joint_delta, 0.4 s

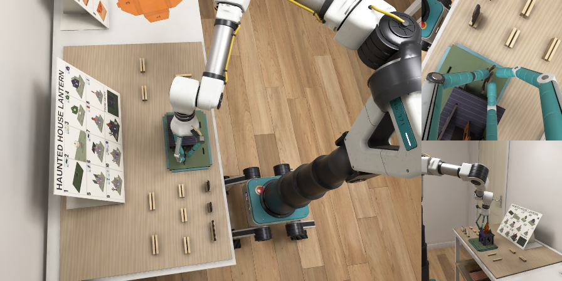R joints 86 49 -118 115 82 -47 68, 485 -122 108, -1 33 -95, 100 -3 -2, 12, tips 0 -11 199, 12 7 199, -11 7 200. Torso joints 503. Base. Camera 573 191 1174, -16 -31 -94, -98 14 12

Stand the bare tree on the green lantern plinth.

R517509510515515482500500t500500500i500500500m500500500 T505
